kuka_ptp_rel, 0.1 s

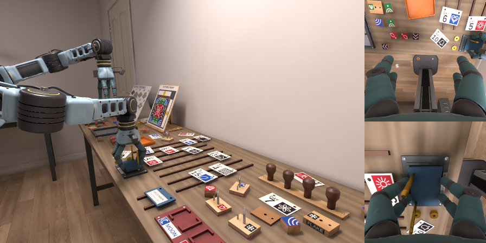R joints 70 49 -80 90 -103 85 42, 510 -248 32, 0 0 -100, -100 1 0, 53, tips 19 -34 131, 19 35 131, -19 34 131, -19 -34 131. L joints 108 10 -91 68 -75 98 -30, 511 8 262, 0 0 -100, 0 -100 0, 112, tips 19 66 131, 19 -66 131, -19 -66 131, -19 66 131. Torso joints 713. Base. Camera 278 -1012 357, 51 83 -22, 85 -53 -4

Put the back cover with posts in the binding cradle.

R: PTP_REL {A1 -0.13, A2 -0.03, A3 -0.06, A4 -0.11, A5 -0.08, A6 -0.17, A7 -0.06}
R: GRIP(37.6)
